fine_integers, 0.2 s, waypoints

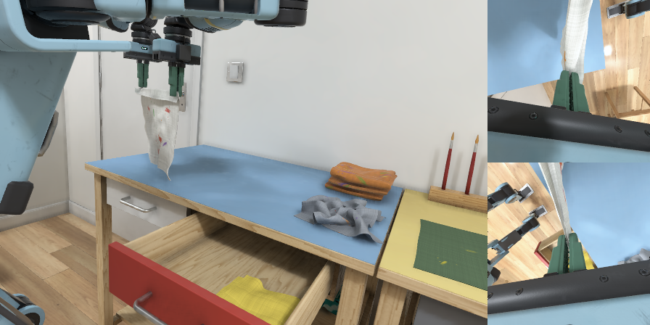R 395 -95 1043, 1 1 -100, 95 -31 1, 4. L 480 145 1056, -1 -1 -100, -89 45 0, 2. Base. Camera -166 -676 1058, 82 52 -23, 55 -83 9
39506,-9524,104290,-25435,-18417,-181,396,47956,14481,105566,16411,-26675,80,215,0,0,0

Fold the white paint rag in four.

40471,-10057,102790,-25471,-18479,-4,597,48968,14558,104166,16591,-26707,119,462,4,-1,-3
